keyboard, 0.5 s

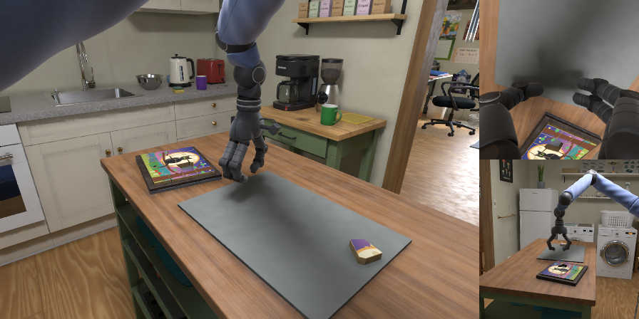R 20 344 700, -2 100 -1, -57 -2 -82, 50, tips 0 -37 160, 15 36 161, -15 35 161. Base. Camera 403, 0 39 92, 100 0 0

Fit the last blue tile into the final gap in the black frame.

> d89 s103 q16
